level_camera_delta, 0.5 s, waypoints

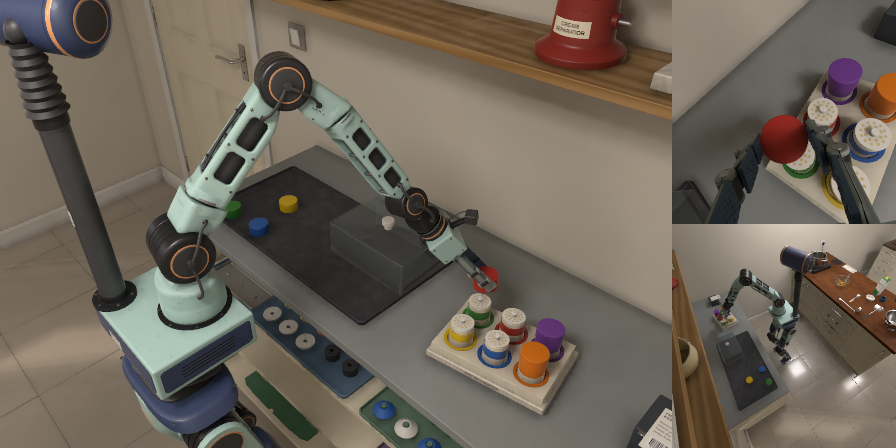R 288 893 1015, 64 77 7, 10 0 -99, 56. Base. Camera 1865, -3 59 81, 100 5 0

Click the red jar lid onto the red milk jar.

R549506440500515498490 B500500500
